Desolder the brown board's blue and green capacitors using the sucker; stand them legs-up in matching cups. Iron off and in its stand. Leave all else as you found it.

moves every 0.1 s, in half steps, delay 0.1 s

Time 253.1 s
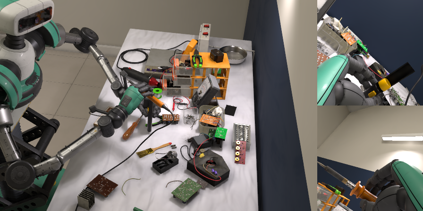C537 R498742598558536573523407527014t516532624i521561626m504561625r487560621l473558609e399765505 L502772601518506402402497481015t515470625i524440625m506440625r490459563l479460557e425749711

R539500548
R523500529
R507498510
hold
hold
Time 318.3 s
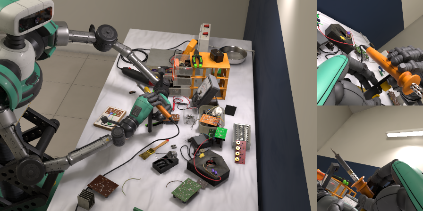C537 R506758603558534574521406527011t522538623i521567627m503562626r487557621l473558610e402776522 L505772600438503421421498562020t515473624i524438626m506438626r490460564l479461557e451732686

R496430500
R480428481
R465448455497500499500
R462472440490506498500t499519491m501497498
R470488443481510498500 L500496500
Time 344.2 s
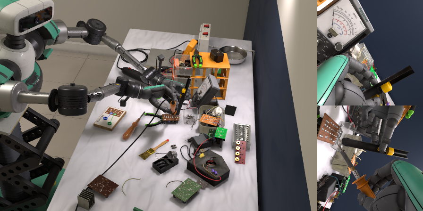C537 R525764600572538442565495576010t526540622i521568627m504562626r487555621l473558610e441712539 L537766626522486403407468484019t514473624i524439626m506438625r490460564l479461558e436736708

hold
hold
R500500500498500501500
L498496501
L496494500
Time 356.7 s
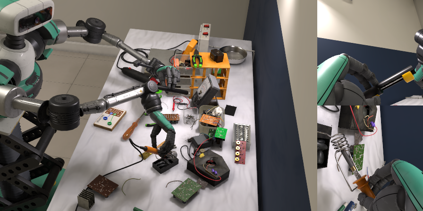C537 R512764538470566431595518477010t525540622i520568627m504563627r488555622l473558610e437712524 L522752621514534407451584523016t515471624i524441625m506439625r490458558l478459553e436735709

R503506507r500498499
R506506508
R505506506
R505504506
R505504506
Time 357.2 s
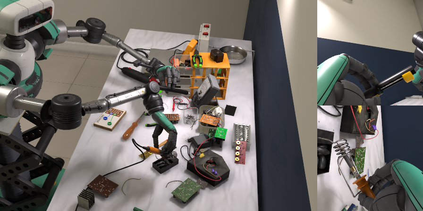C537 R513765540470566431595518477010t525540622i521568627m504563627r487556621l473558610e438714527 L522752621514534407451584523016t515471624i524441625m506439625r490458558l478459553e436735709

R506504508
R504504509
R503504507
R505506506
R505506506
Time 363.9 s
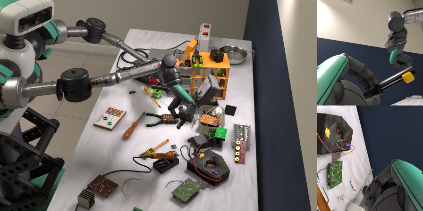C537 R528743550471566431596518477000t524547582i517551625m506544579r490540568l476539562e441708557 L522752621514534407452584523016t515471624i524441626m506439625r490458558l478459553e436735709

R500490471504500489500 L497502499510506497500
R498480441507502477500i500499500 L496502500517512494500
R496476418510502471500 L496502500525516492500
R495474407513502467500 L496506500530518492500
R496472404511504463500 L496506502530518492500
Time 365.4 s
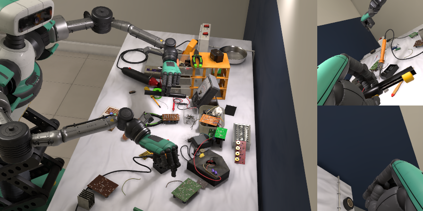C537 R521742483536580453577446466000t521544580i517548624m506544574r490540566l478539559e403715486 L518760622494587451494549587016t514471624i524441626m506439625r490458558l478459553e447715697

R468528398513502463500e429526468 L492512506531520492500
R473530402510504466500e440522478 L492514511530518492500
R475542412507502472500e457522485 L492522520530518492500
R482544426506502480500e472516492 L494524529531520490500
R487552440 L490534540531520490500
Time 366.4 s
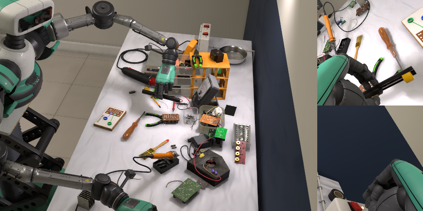C537 R514763449557571459558430459000t521544580i517548624m506544574r490540566l478539559e389723480 L514774638500600499528500596016t514471624i524441626m506439625r490458558l478459553e450707692

hold
hold
hold
R501504497 L487512504501502502500
R502510495 L474526510501504502500
R502512495 L468534513500506500500
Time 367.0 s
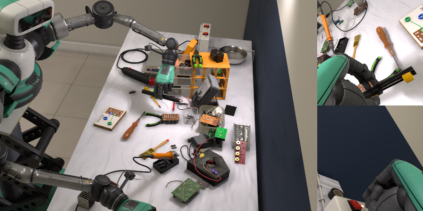C537 R514763449557571459558430459000t521544580i517548624m506544574r490540566l478539559e389724480 L513775639500600500528500596016t514471624i524441626m506439625r490458558l478459553e449707692

R502510495 L470534512500506500500
L479536508
L487538504500502500500
R499500498 L494542501
L498540501i499505498m501502499
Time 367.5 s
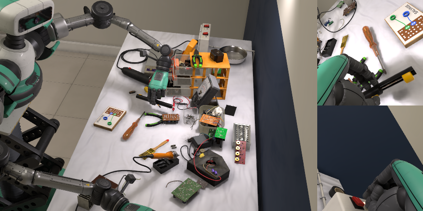C537 R514766448557571459558430459000t521544580i517548624m506544574r490540566l478539559e390725481 L507785641500600500532500595016t514471624i524441626m506439625r490458558l478459553e447710697

L500524500
L500506500
hold
hold
hold
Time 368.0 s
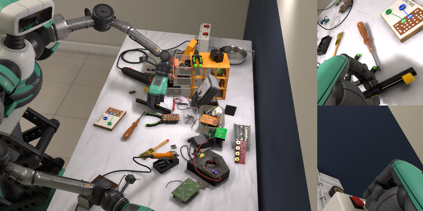C537 R514766448557571459558430459000t521544580i517548624m506544574r490540566l478539559e390725481 L506790641500600500532500595016t514471624i524441625m507439625r490458558l478459553e448712696

R500504500
R500506500
R500508500
R500508500
R498510501
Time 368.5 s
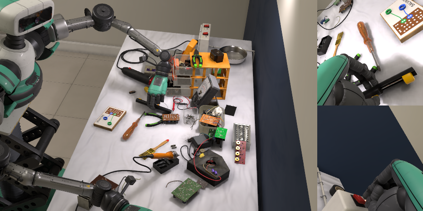C537 R514767447557571459558430459000t521544580i517548624m506544574r490540566l478539559e391725481 L506790641500600500532500595016t514471624i524441625m507439625r490458558l478459553e448712696

R498510501
R500510500
R500510500 Lt502493499m499503499
hold
Ri500499500
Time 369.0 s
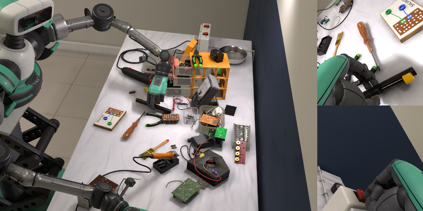C537 R514769448557571459557429459000t521544580i517548625m506544574r490540566l478539559e391726481 L506790641500600500532500595016t514471624i524441625m506439625r490458558l478459553e448712696

hold
hold
L500502500
L500506500
L500510500
L499512498
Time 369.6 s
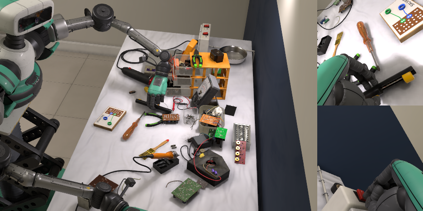C537 R514769447557571459557429459000t521544580i517548624m506544574r490540566l478539559e391726481 L506791641500600500532500595016t515471625i524441625m506439625r490458558l478459553e448713696

L502512499
L502510499
R500500500 L500500500
hold
hold
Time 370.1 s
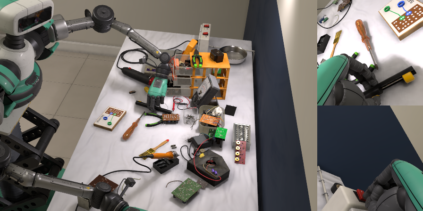C537 R514769448557571459557429459000t521544580i517548624m506544574r490540566l478539559e391726481 L506793641500600500532500595016t515471625i524441625m506439625r490458558l478459553e448714695

hold
hold
hold
R499478503 L500498500t501494498i499503499m500501499
R497454504i500501500 Lt500498500i500501500m500501500
R497438504 Lt500501500i500499500m500499500
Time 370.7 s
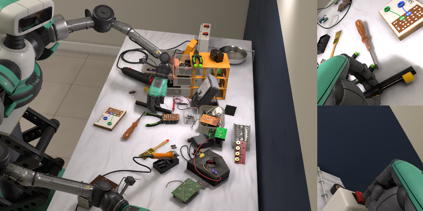C537 R514766448557571459558430459000t521544580i517547624m506544574r490540566l478539559e391726481 L506792641500600500532500595016t515471624i524441625m506439625r490458558l478459553e448714696

R495438504 Lt500501500i500499500m500499500
R495440504i500502501 Lt500501500i500499500m500498500
R495444504i500502501 Lt500501500i500498500m500498500
R497464504 Lt500504500i500494500m500494500r500500501l500500501
L500492500t501505500i500491500m500493500r500502503l500501503
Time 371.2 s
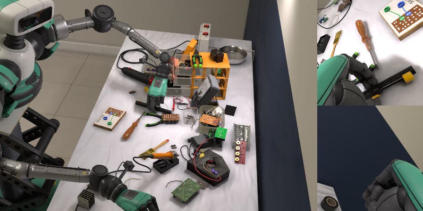C537 R513751449557571459558429459000t521544580i518547624m506544574r490540566l478539559e387722479 L506792641500600500532500595022t515475625i524438625m506436625r490458558l478459553e448713696

L500460500t501503500r500503504l501501504
L500426500t500500499r500503504l500500503
L500408500r500500502l500500503
L497412499t500499500i499500500r500500502
L498444501r500500502
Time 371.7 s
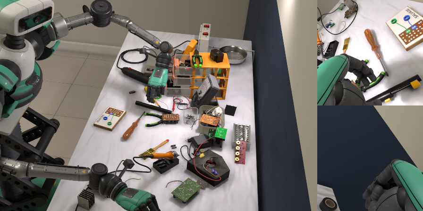C537 R513751449557571459558430459000t521544580i518548625m506544574r490540566l478539559e386721479 L506777641500600500532500595032t515477624i524430625m506430625r490461563l478460557e446708698

L500480500r500500502l501500501
hold
Lr500499501l501501501
Li500499500r500499501
Lt515493500i501490501m500495501r500500502
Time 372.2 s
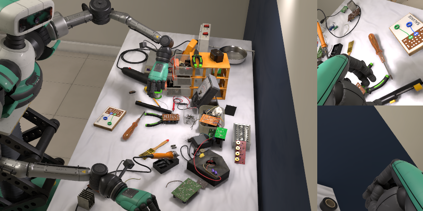C537 R513751449557571459558430459000t521544580i518548625m506544574r490540566l478539559e386721479 L506773641500600500532500595032t515477625i523430625m506430625r490460565l479461559e446705698

Lt539475492i503465497m500474504r499500516l500502505
Lt550456477i503440482m500450499r496475548l496493528
L500498500t536442462i502443474m499430479r491423547l488460544
Lt503441455i500464476m498445474r493402517l479423523
Lt486460470r496426488l484425497
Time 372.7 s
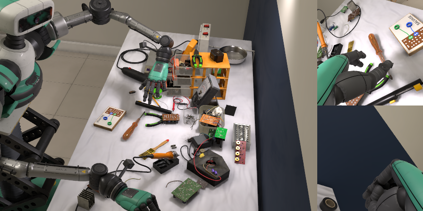C537 R513751449557571459558430459000t521544580i518548625m506544574r490540566l478539559e386721479 L506773641500600500532500595045t572425596i527366607m506365618r484412621l469442600e446705698

Lt489483487i500498498m499495496l494464489
Lt495499501i497508508m500508507r500490491l499492493
Lt498514510i491537525m499547521r501518510l501507504
Lt490528513i491570527m500590502r504570513l507539511
Lt479540507i495580514m502592464r507596480l516571492
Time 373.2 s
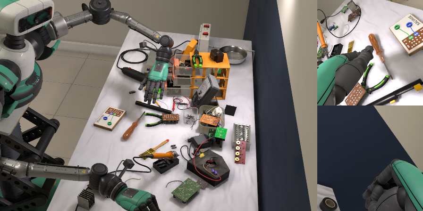C537 R513751449557571459558430459000t521544580i518548625m506544574r490540566l478539559e386721479 L506773641500600500532500595010t556405583i520381618m504380623r483372611l460389595e446705698

Lt469544497i499553502m503556453r506573454l515565468
Lt476532495i500522497r504529453l519532460
Lt485517494i500505499r501504478l507506477
Lt494503495m500501494r500500492l501501492
Lt497502497i501505498m500500495l501500496
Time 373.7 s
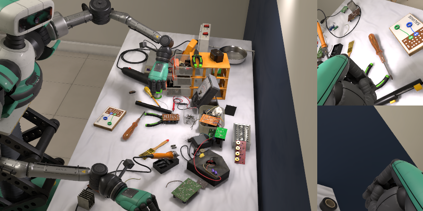C537 R513751449557571459558430459000t521544580i518548625m506544574r490540566l478539559e386721479 L506773641500600500532500595000t523454582i517447626m506457579r490460568l478462564e446705698

Rt499500508i498509502 Ll500500497
Rt498491529i497527504 Lt499502500i500503499
Rt495467543i497546502 Li500503499
Rt495449533i499547498l501500500
Rt496455514i500535495 Li500501500
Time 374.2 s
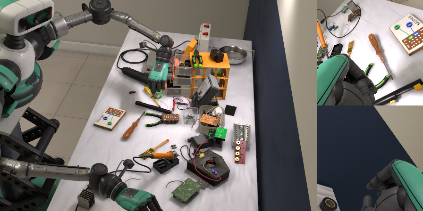C537 R513751449557571459558430459021t518526618i515580629m506544574r490540566l478539559e386721479 L506773641500600500532500595000t521456580i517453624m506457574r490460566l478462560e446705698

Rt499473500 Li500498501
Rt499489498 Li500499501
Rt500495499
hold
R501494506502500499500t500507501i500497501 L500500500498498501500
R505476538511502504500t500512502i500492502 L505496497491488500500
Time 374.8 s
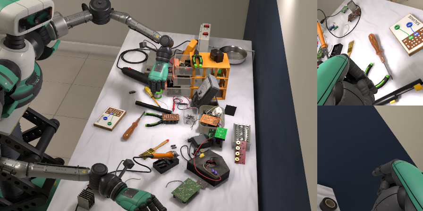C537 R513751449557571459558430459072t515487623i515605624m506544574r490540566l479539559e386721479 L506773641500600500532500595000t521456580i518453624m506457574r490460566l478462560e446705698

R506454573520504506500t500514501i500489501 L513494494485476496500
R508442594524504508500t500510500i500488500e520474504 L514494493480470496500
R508442596527504509500t500506500i500489500 L514494493479468497500
R510442595527504509500i500488500 L514492493478468495500
R509448593527504509500t500502498i500487500 L514492491480468494500
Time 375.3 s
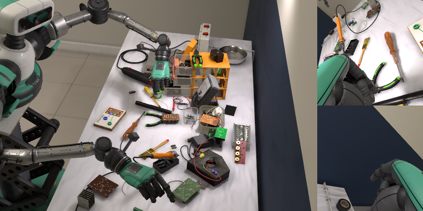C537 R514740467552580470559440446047t515504626i515590625m506544574r490540566l479539559e390717480 L509771639503599488513512598000t521456580i518453624m506457574r490460566l478462560e442707704

R507454599527504509500t500508500i500488500 L514494493480468496500
R507460601527504509500t500511500i500488500 L514494491479468497500
R506472604527502509500t500511500i500490500e546476522 L514496491478470495500
R504482605527502509500t500509500i500495500 L514496489480470494500
R502494606524504508500t500510500i500496500 L514500487480468494500
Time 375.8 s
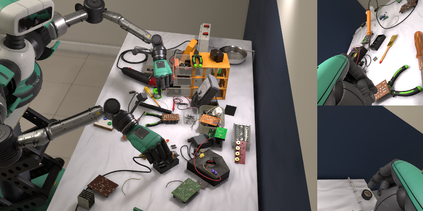C537 R516730494545589489561460432028t515514625i515571625m506544574r490540566l479539559e400712484 L514769636512595471485530594000t521456580i518453624m506457574r490460566l478462560e436711711

R500504606524504508500t500503500i500499500 L514504487479468497500
R503506607524504508500t501504499i501492499m500500499r500500499e548492530 L516508483478470495500
R503506607524504508500t500502500i500499500m499500500r501500500e547490533 L515512481480470494500
R500508606524504508500t500503499i500497499m500500501r501500500e546494536 L514518478480468494500
R500506606524504508500t501511498i501492498m500500499r500500498l500501499e545496538 L516518477478468495500
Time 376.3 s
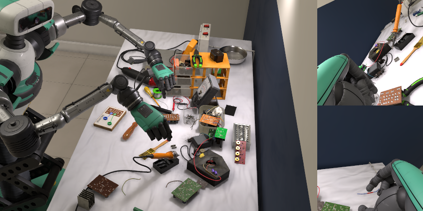C537 R516731525538592509560483422016t515523624i516565625m506544574r491540566l479539559e415710494 L519771631526587459459549577000t521456580i518453624m506457574r490460566l478462560e432717715

R500512606524502508500t500501500i500501500m500500501r499500500l500501500e547500542 L515526475478470495500
R502516606524502508500t500505499i500496499m500500499r499500499l500500499e546502545 L516530473479470497500
R503524603524504508500t499497501i499507501m500500501r500500501l500500501e541508544 L517530470480468496500
R504532600524504508500i499505501e540512545 L514534473480470496500
R505542598524502508500e537520544 L508544485485478496500
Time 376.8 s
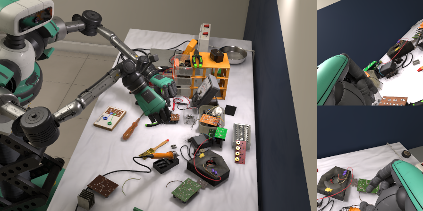C537 R516734551532591526558503419009t515529623i516562624m506544574r490540565l478539559e424710503 L523777625540579453444561555000t521456580i518453624m506457574r490460566l478462560e431731715

R506550595523502507500e535526545 L506552495492486497500
R506556590523504507500e530528543 L504534498
R506564586523504507500e524532542
R507566583523504507500e523534544
R508566585520502506500
